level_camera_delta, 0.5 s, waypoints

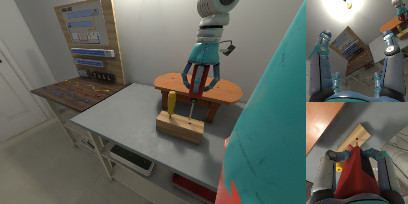R 146 134 314, 1 100 -1, -46 -1 -89, 35, tips 0 -24 123, 24 0 122, 0 25 122, -25 0 122. L -511 -212 -104, 36 7 93, 93 -5 -36, 126, tips 0 73 123, 73 0 123, 0 -73 123, -73 0 123. Base. Head -49 31. Camera 367, 0 52 85, 100 0 0

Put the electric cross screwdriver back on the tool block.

R505508501500500500485t500523487i468504481m499466480r533504480 L500500500 B500500500
